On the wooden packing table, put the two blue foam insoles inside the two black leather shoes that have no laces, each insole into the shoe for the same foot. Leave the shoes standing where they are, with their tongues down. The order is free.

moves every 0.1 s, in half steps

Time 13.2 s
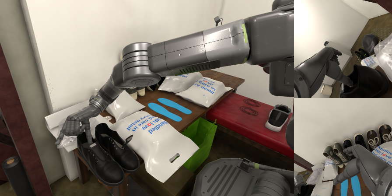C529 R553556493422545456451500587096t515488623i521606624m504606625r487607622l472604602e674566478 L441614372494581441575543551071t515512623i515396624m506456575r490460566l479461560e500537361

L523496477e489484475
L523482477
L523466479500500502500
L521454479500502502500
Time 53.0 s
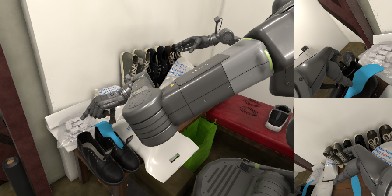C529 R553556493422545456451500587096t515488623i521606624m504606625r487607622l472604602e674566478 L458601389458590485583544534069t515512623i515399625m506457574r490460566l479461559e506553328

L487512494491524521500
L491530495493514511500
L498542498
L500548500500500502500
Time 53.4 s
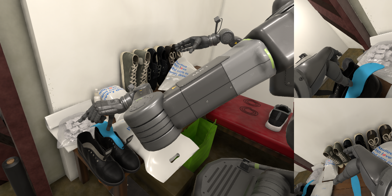C529 R553556493422545456451500587096t515488623i521606624m504606625r487607622l472604602e674566478 L456607388451586485582551525069t515512623i515399625m506457574r490460566l479461559e507554326

L502548500e508516515
L502542500
L502538500
L502534498
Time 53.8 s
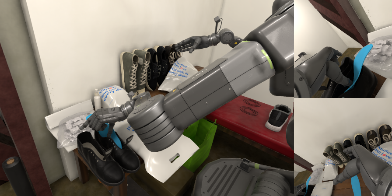C529 R553556493422545456451500587096t515488623i521606624m504606625r487607622l472604602e674566478 L456616388451586485582552525069t515512623i515399625m506457574r490460566l479461559e509557329

L502530498
L502528498
L502526498
L505522495t501501500
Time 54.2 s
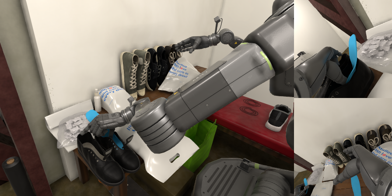C529 R553556493422545456451500587096t515488623i521606624m504606625r487607622l472604602e674566478 L456622388451586485582551525069t515512623i515399625m506457574r490460566l479461559e511560330

L511514490
L518506483
L525502476
L531502472
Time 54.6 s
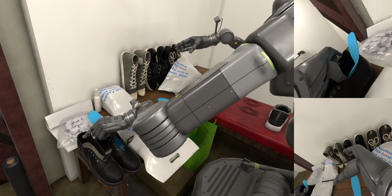C529 R553556493422545456451500587096t515488623i521606624m504606625r487607622l472604602e674566478 L459623385451586485582551526068t518511623i515399625m506457574r490460566l479461559e512561328

L532500469t498502499
L532500468t497503498e501494474
L532500469t496503498e501492476
L527500474t496502499
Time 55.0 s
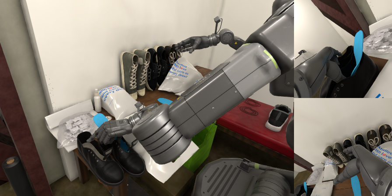C529 R553556493422545456451500587096t515488623i521606624m504606625r487607622l472604602e674566478 L465623380451586485582551526069t516511622i515399625m506457574r490460566l479461559e512560323

L522500481t498500500
L513500488t498498501
Lt498496501
hold
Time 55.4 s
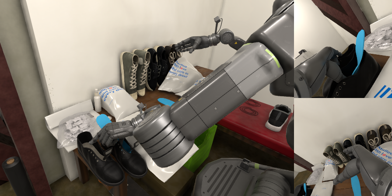C529 R553556493422545456451500587096t515488623i521606624m504606625r487607622l472604602e674566478 L467623378451586485582551526066t515509623i515398625m506457574r490460566l479461559e513559321

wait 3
Lt500501500
Lt501501500
hold
Lt501501499
hold
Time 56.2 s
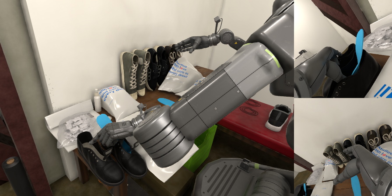C529 R553556493422545456451500587096t515488623i521606624m504606625r487607622l472604602e674566478 L467623378451586485582551525065t515507624i515398625m506457574r490460566l479461559e513559321

Lt502501499
L502498500
hold
hold
hold
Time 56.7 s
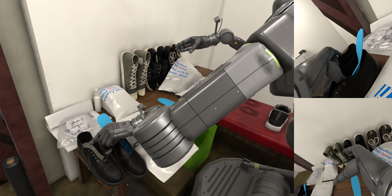C529 R553556493422545456451500587096t515488623i521606624m504606625r487607622l472604602e674566478 L467623378451586485582551525065t516507623i515398625m506457574r490460566l479461559e513559321

hold
hold
hold
hold
Lt499500500
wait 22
Lt499501500
hold
hold
Lt499500500
hold
hold
hold
hold
hold
hold
hold
Lt500501499
hold
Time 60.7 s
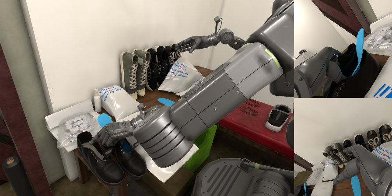C529 R553556493422545456451500587096t515488623i521606624m504606625r487607622l472604602e674566478 L467623378451586485582551525066t516507623i515397625m506457574r490460566l479461559e513559321

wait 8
Lt501500500
hold
hold
hold
hold
hold
L498494500
L496490501
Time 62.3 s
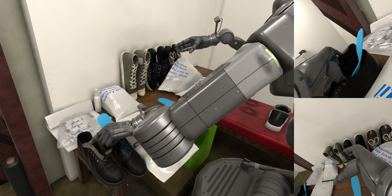C529 R553556493422545456451500587096t515488623i521606624m504606625r487607622l472604602e674566478 L467623378451586485582551525066t516508622i515396624m506457574r490460566l479461559e513559321

L494482503t500502501
L493474505498500502500t499504501
L491464507
L491458509t499502500
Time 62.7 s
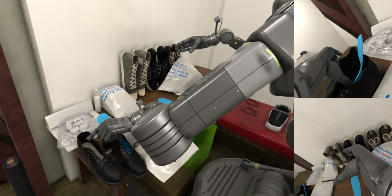C529 R553556493422545456451500587096t515488623i521606624m504606625r487607622l472604602e674566478 L465618379450585484582552525071t516512623i515396624m506457574r490460566l479461559e512558321

L491448511
L492442513
L492434513e482474500
L492434515
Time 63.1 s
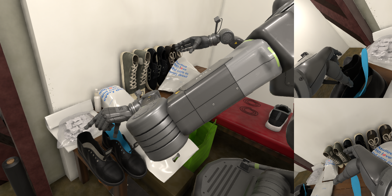C529 R553556493422545456451500587096t515488623i521606624m504606625r487607622l472604602e674566478 L463607382450585484582552525071t515512623i515396624m506457574r490460566l479461559e509555320

L494442513
L495458509
L499476504
L500490502
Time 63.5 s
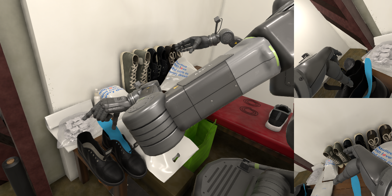C529 R553556493422545456451500587096t515488623i521606624m504606625r487607622l472604602e674566478 L462600383450585484582552525071t515512623i515396624m506457574r490460566l479461559e507551320

hold
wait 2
Lt500501500i501496499m500500501
Lt500506497i502490496m499496512r500500506l500500502
Lt500515492i504484492m498473535r498491529l500500517
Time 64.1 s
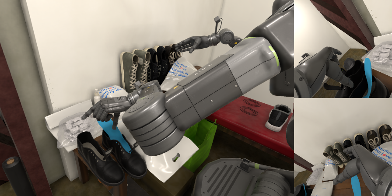C529 R553556493422545456451500587096t515488623i521606624m504606625r487607622l472604602e674566478 L462600383450585484582552525077t516515622i516390622m506455581r490460569l479461561e507552320

Lt501520487i505481488m498435538r496456548l496481540
Lt499518487i504484488m499421521r493419536l492439539
Lt499511490m500441502r498424513l488417510
Lt499506494i501494494r501450492l493436489
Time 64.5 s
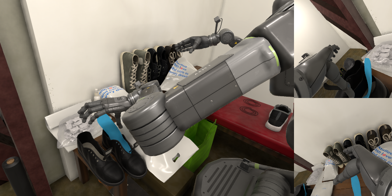C529 R553556493422545456451500587096t515488623i521606624m504606625r487607622l472604602e674566478 L462600383450585484582552525096t515535608i521372610m504377612r485383612l469394600e507552320

Lt500502497m500489495r504484493l499471483
Lr502490494l502491491
L500502500500498498500t500495505i500508507m500504505r501502503l503502502
L496508503497494494500t500489509i500512509m500511509l502503503
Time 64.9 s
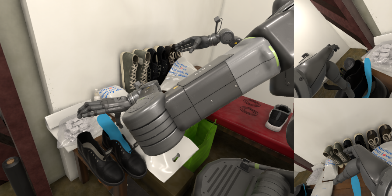C529 R553556493422545456451500587096t515488623i521606624m504606625r487607622l472604602e674566478 L462601383451586484582552525096t515534609i521374611m504373612r487373608l471380589e507552321

L493518505492488489500t500492507i500502501m500501500l501502503
L487528508488482483500t500490506i500505502m500502500r500506505l501503503
L487532510487480481500t501500500i500503503m500503503r500504503l501503503
L489526508490484485500t500501499i500503503m500503503r500504503
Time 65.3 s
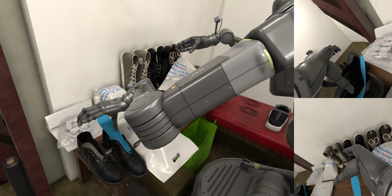C529 R553556493422545456451500587096t515488623i521606624m504606625r487607622l472604602e674566478 L461606384461588474584546530096t515525615i521380614m504377614r487379613l472384593e507555328

L495516505495490491500t500502499i500503502m500503503
Lt499499501i500502501m500502502
hold
Lt500498501i500499500m500501500
Lt500490504i500506503m500504501
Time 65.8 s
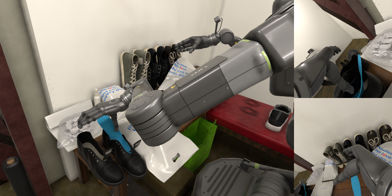C529 R553556493422545456451500587096t515488623i521606624m504606625r487607622l472604602e674566478 L460608385466589470584543533096t515525616i521382617m504381618r487381614l472384594e508556331

L500500498t500499500i501500500m500501500
L500506498
L500516500i500497499m500498500
L500528500498498500500
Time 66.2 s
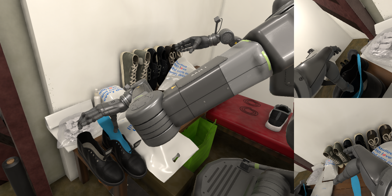C529 R553556493422545456451500587096t515488623i521606624m504606625r487607622l472604602e674566478 L460609385466589470584543533096t515523616i521382617m504382618r487381614l472384594e508556331

L498536500t500501500e504510516
L498538500
L498536500
L500534500
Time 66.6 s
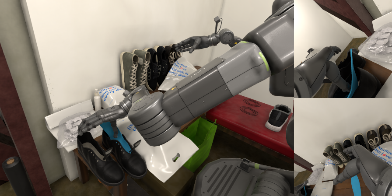C529 R553556493422545456451500587096t515488623i521606624m504606625r487607622l472604602e674566478 L459617385466589469584543533096t515524616i521382617m504381618r487381614l472384594e509559334

L502530500
L500528500
L502526500
L505518495498500502500
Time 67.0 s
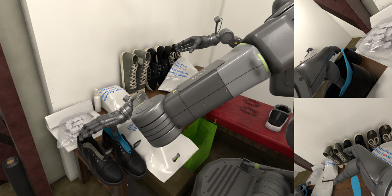C529 R553556493422545456451500587096t515488623i521606624m504606625r487607622l472604602e674566478 L459623385466589469584543533096t514524616i521382617m504381618r487381614l472384594e511561336

L509508489494502503500t501500500
L514500482490502503500
L517498478486502504500
L521496475487502506500
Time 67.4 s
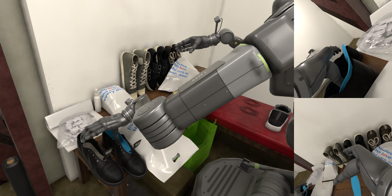C529 R553556493422545456451500587096t515488623i521606624m504606625r487607622l472604602e674566478 L461624382464587465583547530096t516524616i521382617m504381618r487381614l472384594e512562335

L521496477487502506500
L519496479489502506500t499501499
L514498484490502503500t498501499
Lt498502499
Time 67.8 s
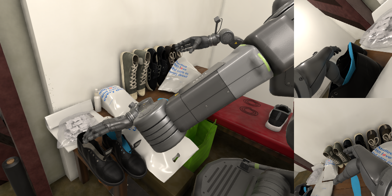C529 R553556493422545456451500587096t515488623i521606624m504606625r487607622l472604602e674566478 L464623379461583460582551526096t516524616i521382617m504381618r487381614l472384594e512562333

hold
L502498498
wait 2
L500492498t499501500
L498482500502500500500
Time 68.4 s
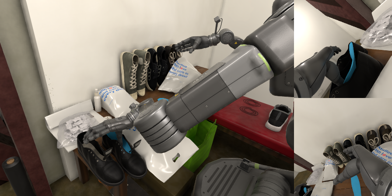C529 R553556493422545456451500587096t515488623i521606624m504606625r487607622l472604602e674566478 L465623378461582459582551525096t515524616i521382617m504381618r487381614l472384594e512562333

L493468505504498499500e488482498
L487458510508498499500
L480458519514498496500t501499500
L475464525517498494500
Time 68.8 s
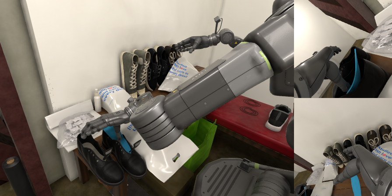C529 R553556493422545456451500587096t515488623i521606624m504606625r487607622l472604602e674566478 L463617380463585462583549528096t514525616i521382617m504381618r487381614l472384594e510559332

L477484525517498494500
L483504522516498496500
L490520515512498496500
L495526509
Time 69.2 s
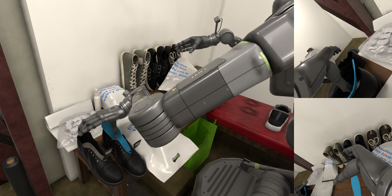C529 R553556493422545456451500587096t515488623i521606624m504606625r487607622l472604602e674566478 L459616385466590471584543534096t515524616i521382617m504381618r487381614l472384594e509559333

L500528502
L502530500
L502528498
L503524496498502502500t500501500
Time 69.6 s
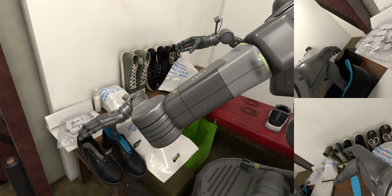C529 R553556493422545456451500587096t515488623i521606624m504606625r487607622l472604602e674566478 L459622385467590471584542535096t515524616i521382617m504381618r487381614l472384594e511561335

L507514491494502503500
L512504486490502503500
L516498482488502504500e498498498
L521496477487502506500
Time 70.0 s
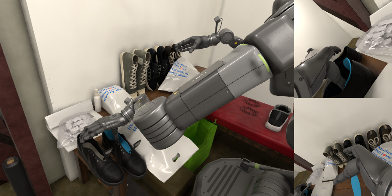C529 R553556493422545456451500587096t515488623i521606624m504606625r487607622l472604602e674566478 L461624383465588468584545532096t516524616i521382617m504381618r487381614l472384594e512562335

L521496473485502506500
L523498475485502506500
L519498477486502504500
L516498484490502503500t498500499
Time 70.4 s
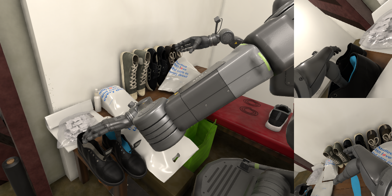C529 R553556493422545456451500587096t515488623i521606624m504606625r487607622l472604602e674566478 L464623379462584461582550527096t517524617i521382617m504381618r487381614l472384594e512562333

L509500489t497501499
hold
hold
L501500496498500500500t498501499
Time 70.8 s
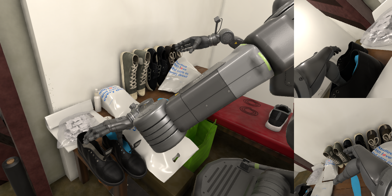C529 R553556493422545456451500587096t515488623i521606624m504606625r487607622l472604602e674566478 L465623378461583459582551525096t515524616i521382617m504381618r487381614l472384594e512562333

hold
L500494498
L498486502502500502500
L493474505506500501500
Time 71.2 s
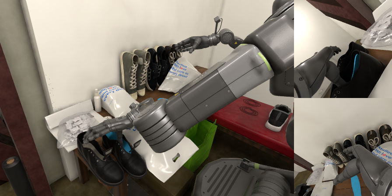C529 R553556493422545456451500587096t515488623i521606624m504606625r487607622l472604602e674566478 L465622378461583459582551526096t514524615i521382617m504381618r487381614l472384594e512562332

L487462510510500501500t501500501
L480458517516498498500
L473460526522498497500
L472470530524498497500t501500500
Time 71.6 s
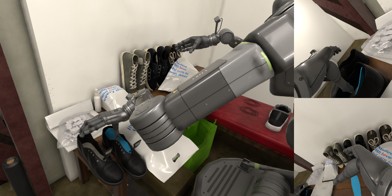C529 R553556493422545456451500587096t515488623i521606624m504606625r487607622l472604602e674566478 L461615382463587468582547532096t515524616i521382617m504381618r487381614l472384594e510559331

L476486531522498497500
L485504526516498498500e496498513
L492518517510500499500
L499526506
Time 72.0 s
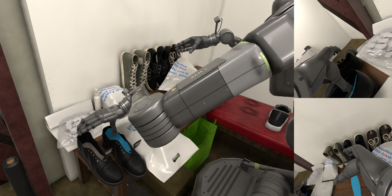C529 R553556493422545456451500587096t515488623i521606624m504606625r487607622l472604602e674566478 L458617387464590476583542537096t515524616i521382617m504381618r487381614l472384594e509558333

L500530500502500502500
L502530500
L502530500
L503526496498500500500
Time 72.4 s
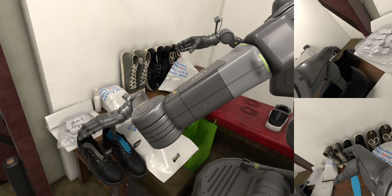C529 R553556493422545456451500587096t515488623i521606624m504606625r487607622l472604602e674566478 L458622387464590477582543537096t515524616i521382617m504381618r487381614l472384594e511561334

L503518492496500501500
L506506485492502503500
L510498481489502508500
L513494474485502508500
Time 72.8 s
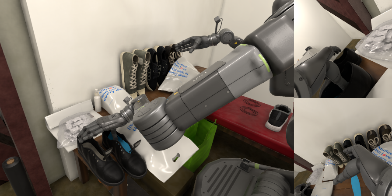C529 R553556493422545456451500587096t515488623i521606624m504606625r487607622l472604602e674566478 L459623384461588473582547534096t517524616i521382617m504381618r487381614l472384594e511562334

L515492474485502508500t498500500
L513484476485502506500t497500500
L512474484488500504500t497500500
L511466490492500499500
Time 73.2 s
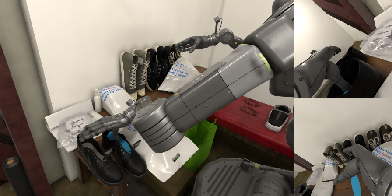C529 R553556493422545456451500587096t515488623i521606624m504606625r487607622l472604602e674566478 L461620380459584466580552530096t515524616i521382617m504381618r487381614l472384594e511562332

L507468495
L506476497498500498500t501500500e492486499
Lt501500500e492490503
hold
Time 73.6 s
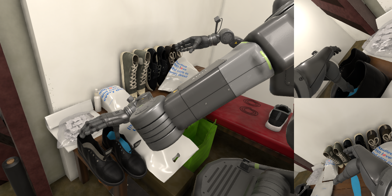C529 R553556493422545456451500587096t515488623i521606624m504606625r487607622l472604602e674566478 L462617380460584464581551529096t515524616i521382617m504381618r487381614l472384594e510559331

hold
hold
L493492507504500499500
L484486516510500499500
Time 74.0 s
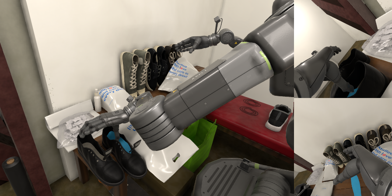C529 R553556493422545456451500587096t515488623i521606624m504606625r487607622l472604602e674566478 L461616381460585465581551530096t515524616i521382617m504381618r487381614l472384594e510559331

L474482530518500498500
L471484536522498499500
L469494538522498499500
L472504536518500500500
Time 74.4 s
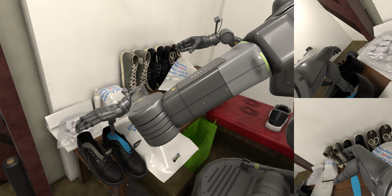C529 R553556493422545456451500587096t515488623i521606624m504606625r487607622l472604602e674566478 L455615388461589476581545537096t515524616i521382617m504381618r487381614l472384594e509558333

L481516525512500500500
L490522515508500501500
L497528504
L500530502
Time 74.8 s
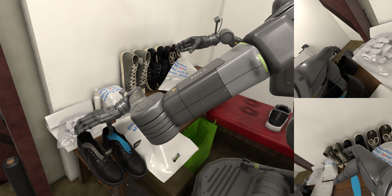C529 R553556493422545456451500587096t515488623i521606624m504606625r487607622l472604602e674566478 L453619391461590481581544539096t515524616i521382617m504381618r487381614l472384594e510560337

L500530498
L500526498498500502500
L497512494497500508500
L495500491494500513500
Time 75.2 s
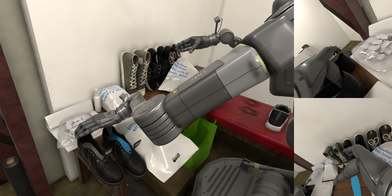C529 R553556493422545456451500587096t515488623i521606624m504606625r487607622l472604602e674566478 L453624391459589480580545538096t515524616i521382617m504381618r487381614l472384594e512562339

L492492485492500517500
L492488485490500517500e497498504
L496480486t499500500e494492499
L501470490493500505500
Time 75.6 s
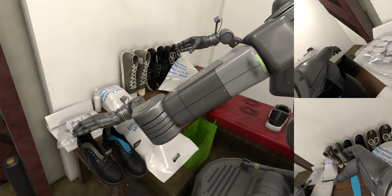C529 R553556493422545456451500587096t515488623i521606624m504606625r487607622l472604602e674566478 L451621388451584475576555536096t515524616i521382617m504381618r487381614l472384594e511562339

L507458493496500499500
L513450494495500495500
L517442490497500490500
L520438487497500490500
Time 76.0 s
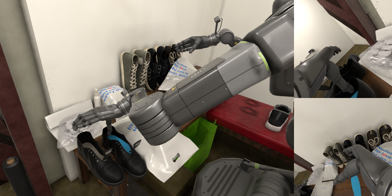C529 R553556493422545456451500587096t515488623i521606624m504606625r487607622l472604602e674566478 L454612386454585473578553534096t515524616i521382617m504381618r487381614l472384594e509559335

L519446487499500490500
L515458490
L507476493499500496500
hold
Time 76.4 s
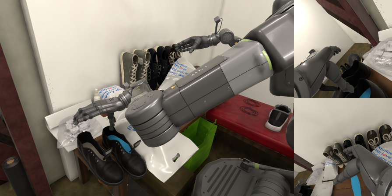C529 R553556493422545456451500587096t515488623i521606624m504606625r487607622l472604602e674566478 L456605385458586473580550534096t515524616i521382617m504381618r487381614l472384594e508556330

hold
hold
L498508502509500505500e498500500
L496518503515500508500
L490534503526498515500
